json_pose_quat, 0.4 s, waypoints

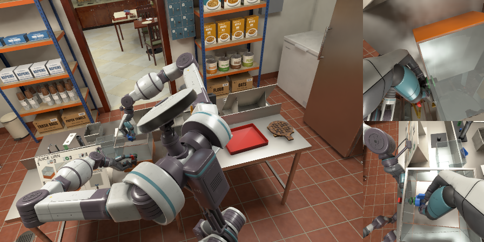R 613 -138 257, -66 15 -73, 72 41 -56, 0, tips 21 47 152, 25 69 154, 9 55 80. L 564 -67 150, -50 -86 -1, 3 -3 100, 9, tips 23 -37 152, 24 -77 154, 9 -56 79. Base. Camera -381 458 1191, 53 -59 -61, -79 -60 -11
{"right": {"position": [0.613, -0.138, 0.257], "rotation": [0.340, -0.526, -0.769, 0.132], "gripper": 0.000, "thumb": [0.021, 0.047, 0.152], "index": [0.025, 0.069, 0.154], "middle": [0.009, 0.055, 0.080]}, "left": {"position": [0.564, -0.067, 0.150], "rotation": [0.676, 0.689, -0.171, -0.198], "gripper": 0.009, "thumb": [0.023, -0.037, 0.152], "index": [0.024, -0.077, 0.154], "middle": [0.009, -0.056, 0.079]}, "base": [0.000, 0.000, 0.000]}

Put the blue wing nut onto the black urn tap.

{"right": {"position": [0.607, -0.138, 0.190], "rotation": [0.338, -0.511, -0.780, 0.126], "thumb": [0.022, 0.053, 0.150], "index": [0.025, 0.063, 0.152], "middle": [0.009, 0.055, 0.079]}, "left": {"gripper": 0.000, "thumb": [0.026, -0.058, 0.146], "index": [0.028, -0.053, 0.145]}}
